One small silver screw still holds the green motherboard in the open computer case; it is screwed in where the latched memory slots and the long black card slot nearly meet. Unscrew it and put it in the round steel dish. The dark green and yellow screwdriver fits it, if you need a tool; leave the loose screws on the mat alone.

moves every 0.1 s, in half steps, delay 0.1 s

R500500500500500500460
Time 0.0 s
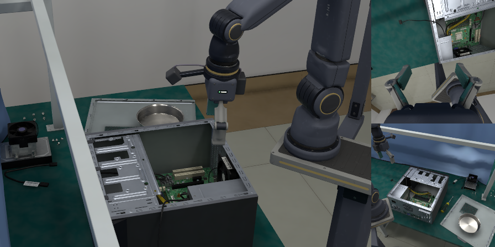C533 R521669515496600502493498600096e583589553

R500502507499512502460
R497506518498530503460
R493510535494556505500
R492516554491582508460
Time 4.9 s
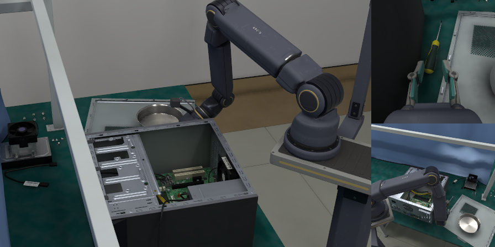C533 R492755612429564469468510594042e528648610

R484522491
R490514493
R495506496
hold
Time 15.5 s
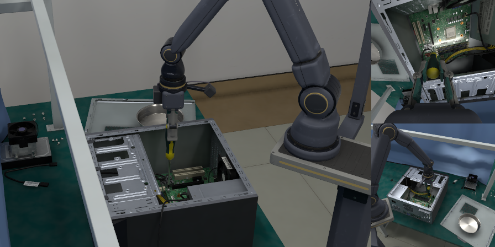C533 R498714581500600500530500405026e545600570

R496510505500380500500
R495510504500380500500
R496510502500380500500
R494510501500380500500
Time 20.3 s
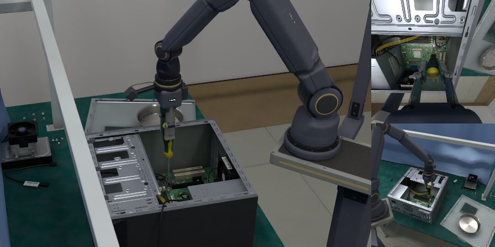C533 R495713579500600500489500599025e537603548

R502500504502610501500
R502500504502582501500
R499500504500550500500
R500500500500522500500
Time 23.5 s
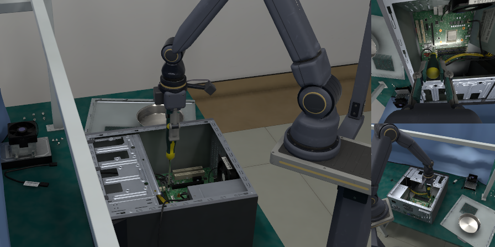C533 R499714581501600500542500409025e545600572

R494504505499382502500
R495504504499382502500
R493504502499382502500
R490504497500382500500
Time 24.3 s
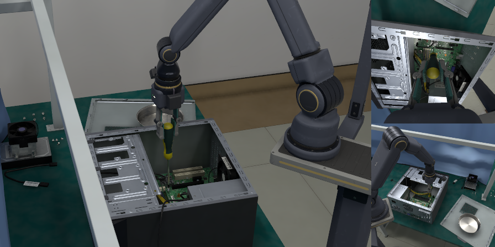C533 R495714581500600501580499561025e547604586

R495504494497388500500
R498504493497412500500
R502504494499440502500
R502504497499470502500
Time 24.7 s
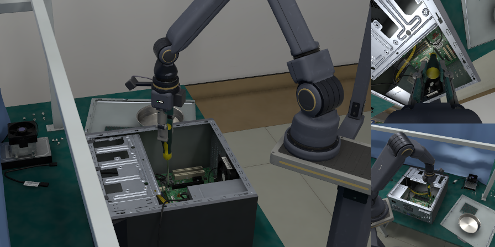C533 R495714580500600501529499596025e548607591

R502504501497490500500
R500504500
hold
R500502500
R500498500
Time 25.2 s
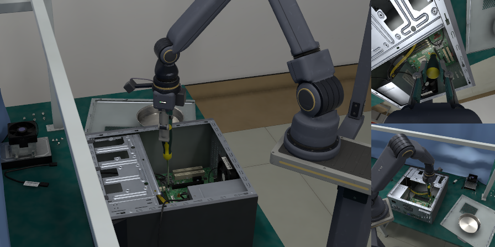C533 R495714580500600500519500598025e548607593

R500492497500502500500
R500490497
R500494500500504500500
R502498501500520500500
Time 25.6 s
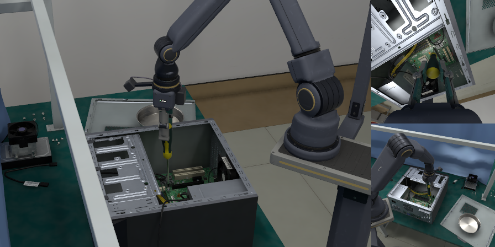C533 R495713579500600500520500598025e549606592

R500498503500542500500
R501500506500574500500
R501500508500602500500
R504498508500614500500
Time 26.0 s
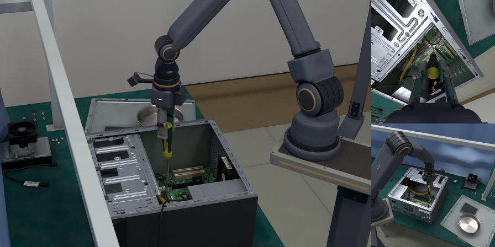C533 R495713580500600500559500580025e548604588

R507498508500616500500
R510500507500616500500
R508500503501616498500
R507500500501618498500
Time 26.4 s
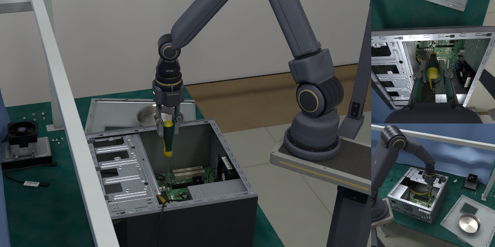C533 R496713582500600500599500516025e548602583

R510498500500618500500
R510500497500616500500
R508500496500618500500
R509500494500618500500
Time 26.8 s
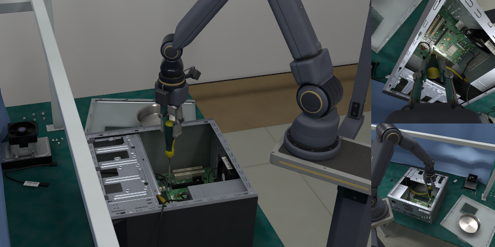C533 R498713582500600500574500433025e547600576

R506498492500616500500
R500498490501616498500
R498500489501618498500
R499500492500618500500
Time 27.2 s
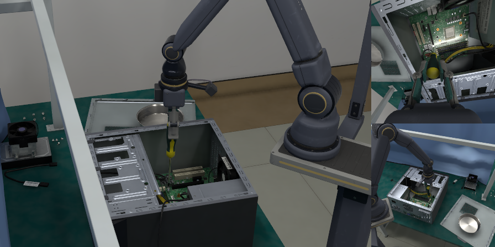C533 R499713580501600500483500401025e545599567

R498500493500616500500
R496500492500616500500
R494500491502618501500
R493500492502618501500
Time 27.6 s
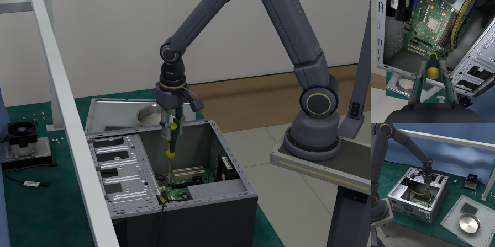C533 R499713578500600500413500451025e543599561

R492500497500616500500
R491498498500616500500
R492498501500618500500
R492500504500618500500
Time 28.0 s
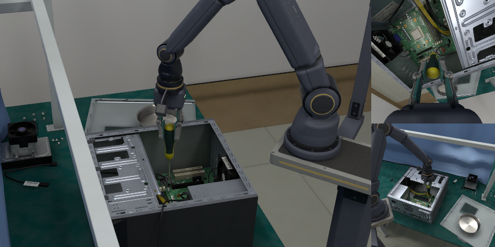C533 R497713577500600500404500527025e541600556

R493500502502616501500
R494500505502616501500
R493500510500618500500
R497500508500618500500
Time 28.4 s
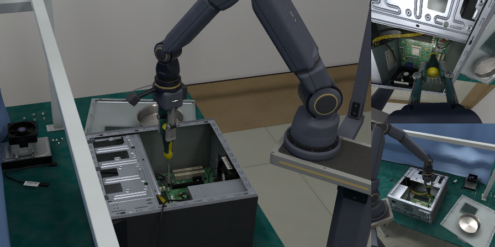C533 R495713578500600500461500592025e539601550

R498500509500612500500
R501500508500586500500
R501500506500556500500
R499500502501528498500e493506482
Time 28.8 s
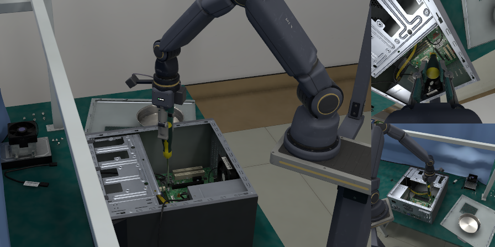C533 R495713580500600500538500592025e535604545

Re496504489
hold
R500500500500500500500
hold
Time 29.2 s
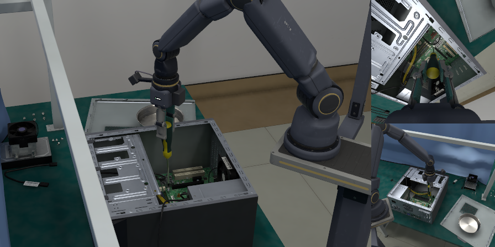C533 R495713580500600500550500587025e535605543

R500504500
R500508503
R500508503
R503508502499496502500
R503504500499480502500
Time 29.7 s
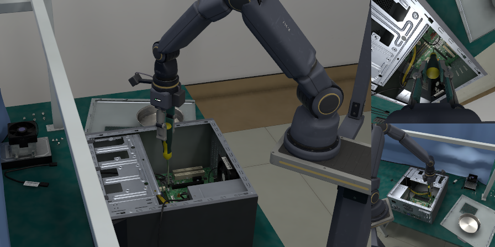C533 R495714581500600500549500587025e534605544

R498504496500456500500
R497504490501422498500
R500504490500396500500
R504504491499384502500
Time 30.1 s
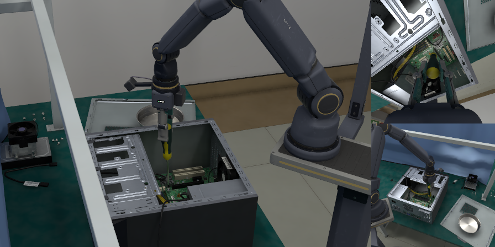C533 R495714580500600500518500598025e535604546

R503504492497380500500
R504504491498380499500
R507504490500382500500
R512504494499382502500
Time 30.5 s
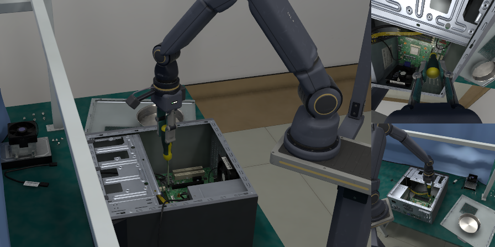C533 R495714578500600501428500569025e539601553

R511504498497380500500
R508504499498380499500
R509504502498380499500
R509504502498382499500
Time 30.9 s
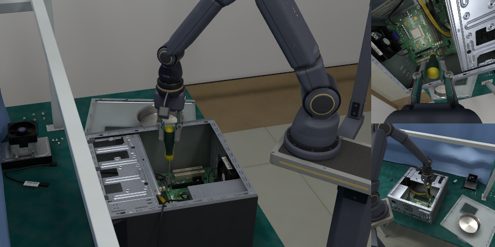C533 R498714577500600501401500487025e542600560

R510504503500380500500
R509504504500380500500
R504504508498382499500
R503504510498382499500
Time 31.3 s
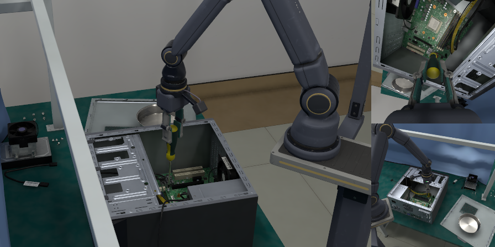C533 R499714578500600501439500421025e544599564

R500504510498380499500
R500506507500380500500
R497506508500380500500
R494506511497380500500
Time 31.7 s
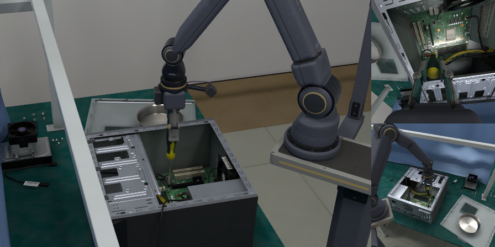C533 R499714580500600501534501406025e546600573

R493506510497380500500
R492506504500382500500
R493506500502382501500
R492506501499380502500
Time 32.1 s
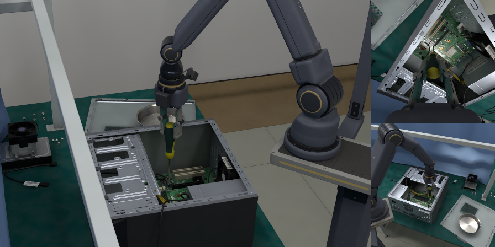C533 R498714582501600500590499457025e547601579

R489506502497380500500
R492506497499382502500
R492506494499380502500
R494506491499380502500
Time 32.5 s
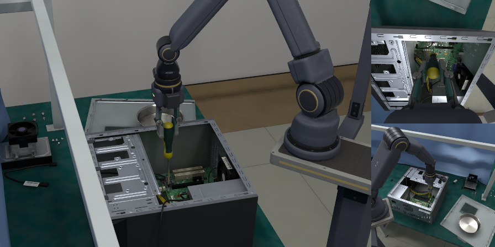C533 R496714581500600501585499553025e548605588

R495506494497386500500
R496506495497410500500
R498506496497438500500
R501506496499468502500
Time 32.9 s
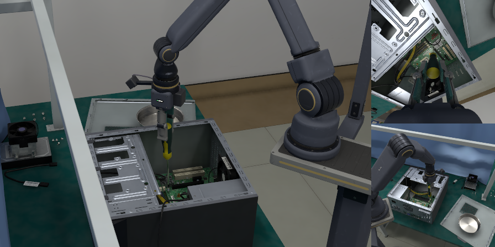C533 R495714580500600500531500595025e548607593

hold
R500506497500498500500
hold
hold
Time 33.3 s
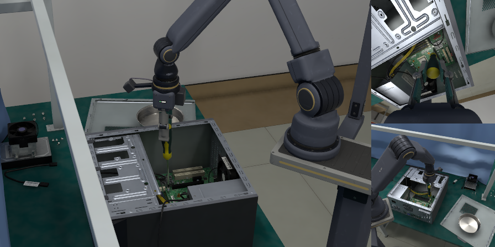C533 R495714580500600501518499598025e548608594

hold
hold
R501500498
R501494498
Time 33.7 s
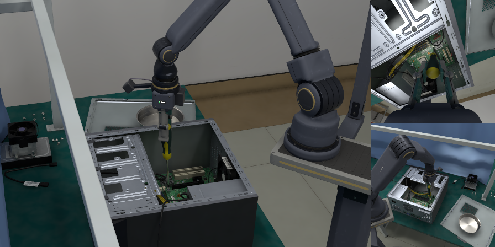C533 R494714580500600501517499598025e548608594

R500490500
R500492503497502500500
R500496500500518500500
R500498503500540500500
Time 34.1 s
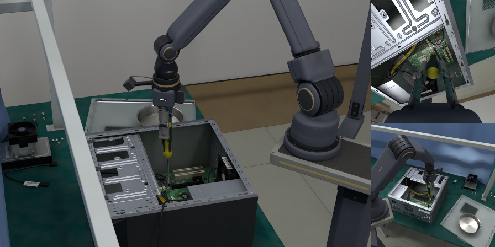C533 R495713580500600500520500598025e550607594

R502498507500574500500
R504500511500602500500
R506500509500614500500
R510500507500616500500
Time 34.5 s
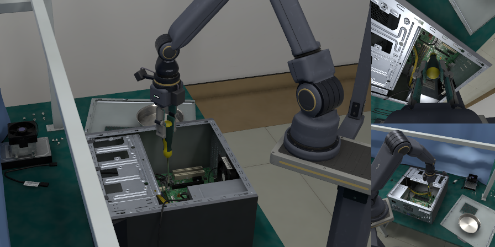C533 R495713581500600500573500568025e549605589

R509498502503616500500
R507498500501616498500
R510500500500618500500
R510500500500618500500
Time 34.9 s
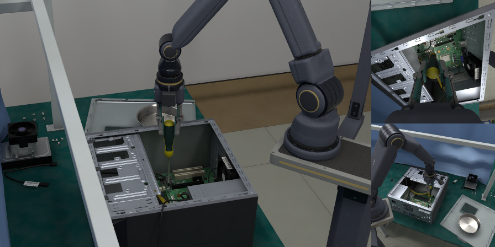C533 R497713582500600500599500486025e548602582

R511500496500616500500
R509498494500616500500
R508500493500618500500
R506500489500618500500
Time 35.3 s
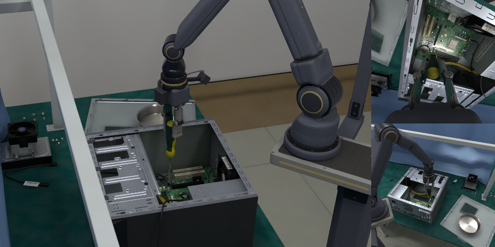C533 R500713581500600500541500409025e547599573

R500500487501618498500
R500498490500616500500
R497498490500616500500
R494500491500618500500
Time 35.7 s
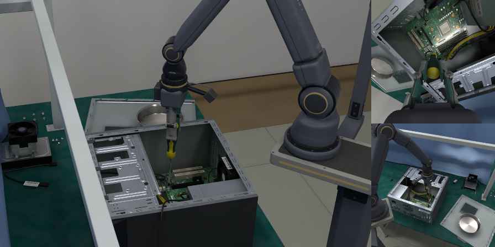C533 R500713579500600500465500406025e546598568

R493500492500616500500
R491500496500618500500
R491500496500618500500
R491500498500618500500
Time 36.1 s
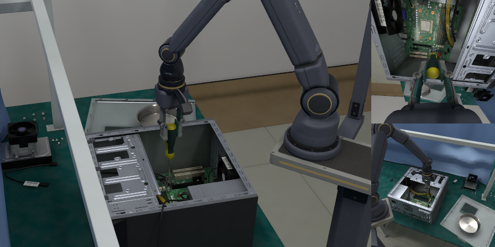C533 R498713577500600500405500469025e544599562

R491500498502618501500
R493500500502616501500
R491498506500616500500
R491498506500616500500
